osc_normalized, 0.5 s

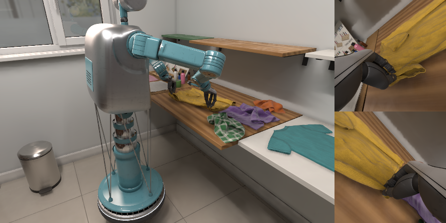R 492 -198 824, 0 0 -100, 100 9 0, 0, tips 16 39 125, 21 51 126, 5 50 125. L 388 88 839, 0 0 -100, -91 -41 0, 0, tips 18 -47 121, 23 -57 125, 4 -52 123. Base. Camera -313 -1118 1328, 44 80 -41, 87 -49 -2

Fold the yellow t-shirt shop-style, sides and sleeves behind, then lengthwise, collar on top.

[0.065, 0.006, 0.023, 0.000, 0.000, 0.000, 0.99, 0.000, 0.000, 0.000, 0.000, 0.000, 0.000, 0.000, 0.000, 0.000, 0.177, 0.040, 0.121, 0.003, 0.000, -0.169, 1.00, 0.000, 0.000, 0.000, 0.000, 0.000, 0.000, 0.000, 0.000, 0.000, 0.000, 0.000, 0.000]
